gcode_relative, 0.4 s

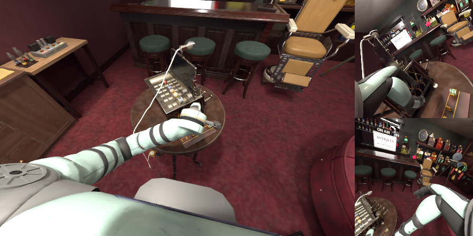R 306 -151 667, 27 40 -87, 82 -57 0, 81, tips 13 -10 103, 18 89 104, 3 90 105. L 427 -12 152, 28 -19 -94, -95 -21 -24, 18, tips 13 -18 104, 13 -60 105, 6 -37 62. Base. Head 11 52. Camera 69 13 588, 60 12 -79, 19 -98 0

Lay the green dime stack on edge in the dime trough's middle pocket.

T1 G91 G1 X-0.4 Y-0.1 Z0.2
T2 G91 G1 X10.8 Y-20.5 Z-34.4 A-10.7 B2.4 C11.0 S18.8
T2 M100 (index) 0.0 -1.0 0.0
